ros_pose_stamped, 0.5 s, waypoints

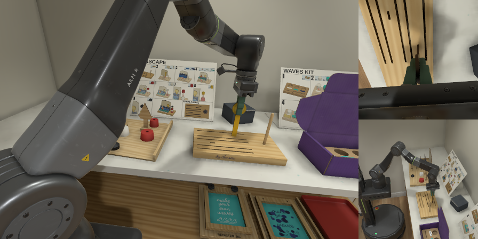R 555 -391 134, 0 -1 -100, 100 1 0, 5. Base. Camera -99 -218 377, 91 7 -41, 10 -99 5
pose: {position: {x: 0.5549, y: -0.3905, z: 0.1340}, orientation: {x: 0.702, y: 0.712, z: -0.003, w: 0.001}}
gripper: {position: 0.0047}
base: {forward: 0.0000, left: 0.0000, turn_left: 0.000}

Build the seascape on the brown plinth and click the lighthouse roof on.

pose: {position: {x: 0.5546, y: -0.3903, z: 0.1210}, orientation: {x: 0.702, y: 0.712, z: -0.002, w: 0.000}}
gripper: {position: 0.0002}
